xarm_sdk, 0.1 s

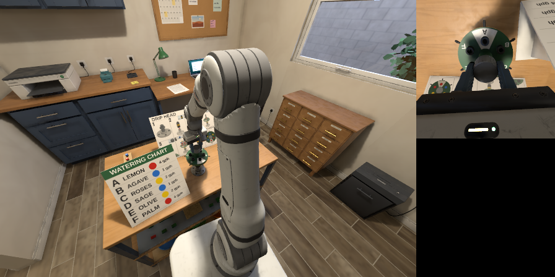R 497 -6 200, 1 0 -100, -20 98 0, 40. Base. Camera 2 120 743, 68 -27 -68, -36 -93 0
arm.set_servo_cartesian([497.1, -6.0, 200.3, 179.9, 0.4, -168.3])
arm.set_gripper_position(307)
base.move(0.0, 0.0, 0.0)

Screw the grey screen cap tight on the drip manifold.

arm.set_servo_cartesian([496.3, -5.7, 200.1, 179.9, 0.4, -165.3])
arm.set_gripper_position(384)
base.move(0.1, 0.0, 0.0)
